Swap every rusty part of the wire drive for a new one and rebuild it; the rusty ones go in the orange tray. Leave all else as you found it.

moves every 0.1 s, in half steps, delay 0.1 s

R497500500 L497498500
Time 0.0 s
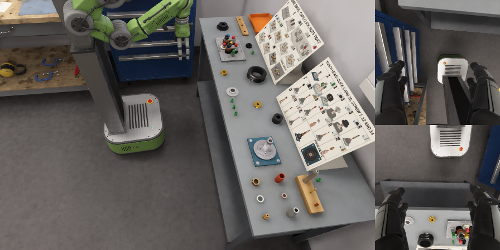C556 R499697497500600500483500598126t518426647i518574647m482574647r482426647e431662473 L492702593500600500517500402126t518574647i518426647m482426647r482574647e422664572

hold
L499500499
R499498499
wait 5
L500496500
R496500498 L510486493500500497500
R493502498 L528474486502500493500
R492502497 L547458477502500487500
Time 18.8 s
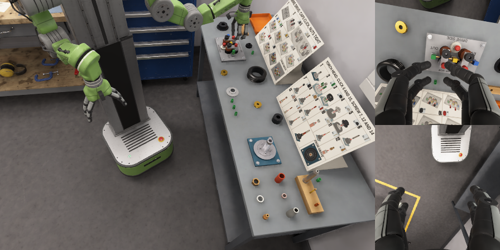C556 R424691395500600500583500556126t518426647i518574647m482574647r482426647e375654448 L577705540500600499477501597026t518521647i518479646m482479646r482521646e509662509

L518506592501514499500
L513504572503510497500
L509502549503506497500
L504500523
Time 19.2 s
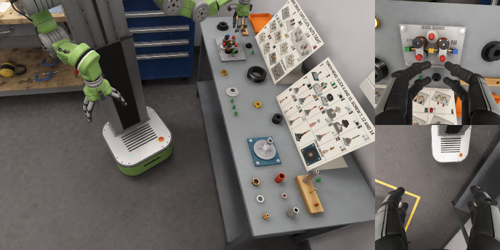C556 R424691395500600500583500556126t518426647i518574647m482574647r482426647e375654448 L580707559499600498486501599026t518521647i518479646m482479646r482521646e516657520

hold
hold
hold
hold
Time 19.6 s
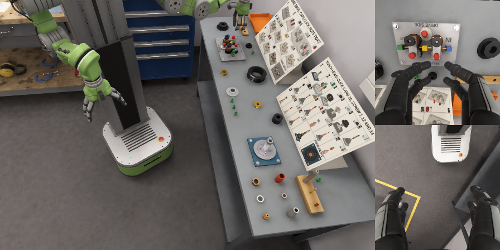C556 R424691395500600500583500556126t518426647i518574647m482574647r482426647e375654448 L581708562500600499487501599026t518521647i518479646m482479646r482521646e516656521

hold
L499498499
L500498497
hold
hold
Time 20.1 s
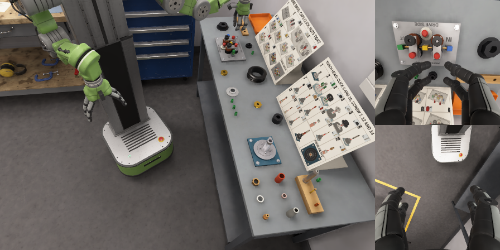C556 R424691395500600500583500556126t518426647i518574647m482574647r482426647e375654448 L581708562500600499487501599026t518521647i518479646m482479646r482521646e517656521

hold
R499504499 L497502500
R497518500e500518500 L497516500e500518500
R497534500e500534500 L497530500e500534500
R497540500e500540500 L499538499e503542500
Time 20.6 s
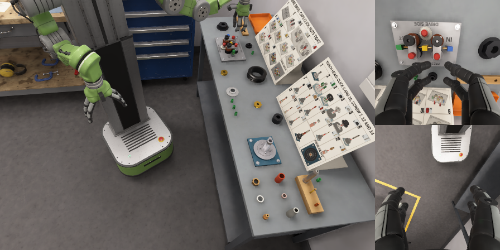C556 R424694395500600500583500556126t518426647i518574647m482574647r482426647e375656448 L581710562500600499487501599026t518521647i518479646m482479646r482521646e517657521

R499532499e500534500 L499532499e503534500
R499520499 L499518499e501520499
R499506499
R497500500
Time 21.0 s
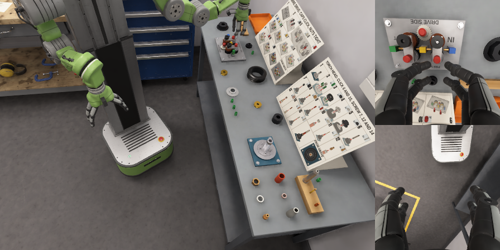C556 R424699395500600500583500555126t518426647i518574647m482574647r482426647e375663448 L581716562500600500487501599026t518521647i518479646m482479646r482521646e517665521

hold
hold
L497512497501502501500
L496524493
L496530493
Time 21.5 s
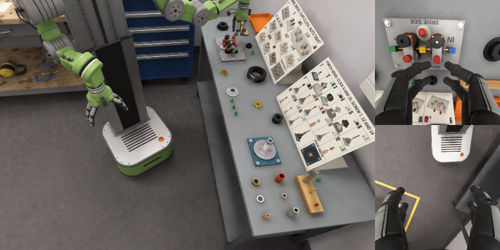C556 R424699395500600500583500556126t518426647i518574647m482574647r482426647e375663448 L581717562500600500488500599026t518521647i518479646m482479646r482521646e517665521

L497528497
L497522500
L497516500
hold
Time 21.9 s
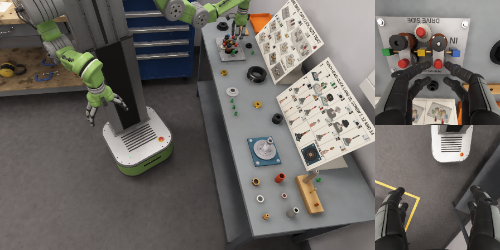C556 R424699395500600500583500556126t518426647i518574647m482574647r482426647e375663448 L581723561499600500488500599026t518521647i518479646m482479646r482521646e516666520

hold
hold
Lt500495500i500504500m500505500r500495500
hold
L497500500t500495500i500505500m500505500r500495500
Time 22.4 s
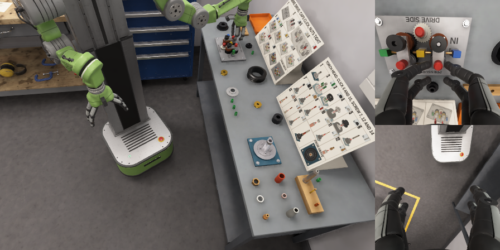C556 R424699395500600500583500556126t518426647i518574647m482574647r482426647e375663448 L581724561499600500488500599024t518520647i518480646m482480647r482520647e516667520

Lt500495500i500505500m500505500r500495500
Lt500500499i500505500m500505500r500495500
L499498499t500501500i500502500m500505500r500495500
Li500499500m500505500r500495500
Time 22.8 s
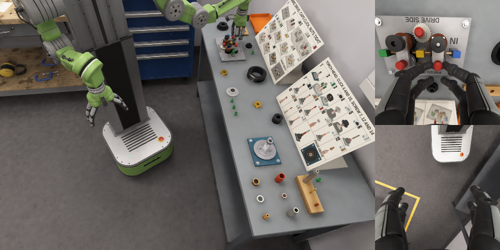C556 R424699395500600500583500556126t518426647i518574647m482574647r482426647e375663448 L581724561500600500488500599015t518516647i518484647m482486647r482514647e516667520

Li500499500m500505500r500495500
Lm500505500r500495500
Lm500505500r500495500
Lt500493497i500510496m500508496r500492496
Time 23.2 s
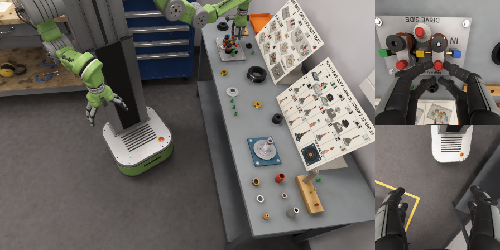C556 R424699395500600500583500556126t518426647i518574647m482574647r482426647e375663448 L581724561499600500488500599017t518517647i518484647m482492647r482508647e516667520

Lt500480491i500528486m500525485r500475485
Lt500470483i500541473m500538471r500462471
Lt500468481i500543470m500540468r500460468
Lt500469482i500542471
